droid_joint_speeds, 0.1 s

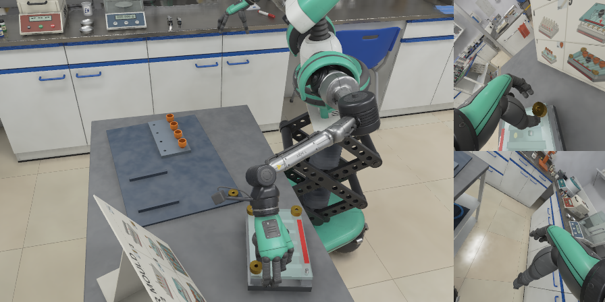R joints 16 79 39 137 86 -99 40, 390 -309 206, 0 0 -100, 100 0 0, 96, tips 15 -12 123, 21 106 124, 4 106 125, -13 107 122, -28 104 102. L joints 39 108 -45 69 70 -71 84, 304 825 77, -2 8 -100, 27 -96 -8, 47, tips 14 -12 125, 23 -74 126, 6 -74 125, -10 -40 66, -21 -39 60. Torso joints 161. Base. Camera 397 1369 844, 0 -79 -61, -100 -2 3

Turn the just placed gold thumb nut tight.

[-0.01, -0.01, -0.01, -0.02, -0.01, 0.01, -0.02, 0.00, 0.000, 0.000, 0.000, 0.000, 0.000, 0.000, 0.000, 0.000, 0.000, 0.000, 0.000, 0.000, 0.000, 0.000, 0.000, -0.22, -0.53, 0.79, -0.73, -0.44, -0.19, -0.47, 0.59, 0.000, 0.000, 0.000, 0.000, 0.000, 0.000, 0.000, 0.000, 0.000, 0.000, 0.000, 0.000, 0.000, 0.000, 0.000, 0.000, 0.000, 0.000, 0.00]
